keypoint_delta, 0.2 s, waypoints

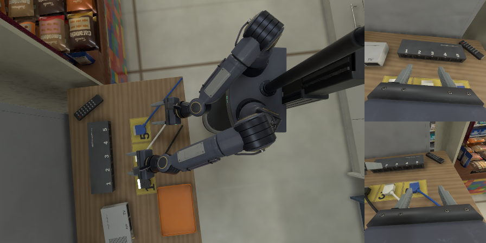R -121 827 93, -85 53 -7, -8 0 100, 68. L -223 820 -121, -80 60 -8, -10 0 100, 68. Camera 954, 0 100 7, 100 0 0

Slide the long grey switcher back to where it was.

R500500500 L504495499501502499501502499
